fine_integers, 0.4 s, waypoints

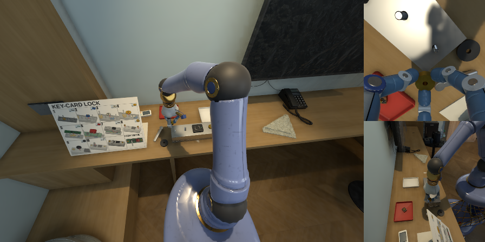R 491 144 104, 1 -1 -100, -26 97 -1, 20, tips 0 -17 146, 16 9 146, -16 10 146. Camera 16 142 701, 62 -8 -78, -12 -99 0
49089,14379,10382,-4072,31027,-195,2025,0,-1710,14611,1599,890,14609,-1631,970,14611

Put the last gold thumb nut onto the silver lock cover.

46220,13078,11445,-16290,26853,-275,572,0,-708,14206,304,283,14007,-274,155,13935
